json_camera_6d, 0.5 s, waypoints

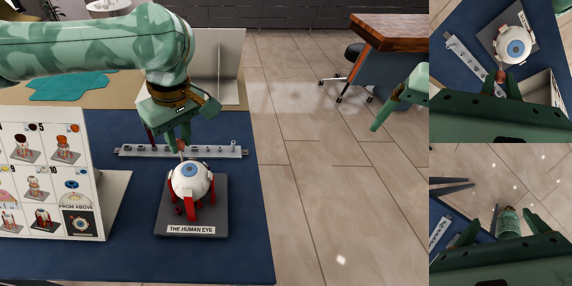R 362 -14 377, 1 67 75, 81 43 -39, 93. L -74 1 430, -1 67 74, -75 49 -45, 22. Base. Camera 489, 0 -67 -74
{"right": {"position": [0.362, -0.014, 0.377], "rotation": [0.587, -0.606, 0.537, 0.810, 0.435, -0.394], "gripper": 0.093}, "left": {"position": [-0.074, 0.001, 0.430], "rotation": [0.661, 0.561, -0.498, -0.750, 0.487, -0.447], "gripper": 0.022}, "base": [0.000, 0.000, 0.000]}

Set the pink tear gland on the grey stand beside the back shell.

{"right": {"position": [0.363, -0.014, 0.378], "rotation": [0.587, -0.606, 0.537, 0.810, 0.434, -0.395], "gripper": 0.093}, "left": {"position": [-0.080, 0.013, 0.435], "rotation": [0.681, 0.543, -0.492, -0.733, 0.497, -0.464], "gripper": 0.018}, "base": [0.000, 0.000, 0.000]}
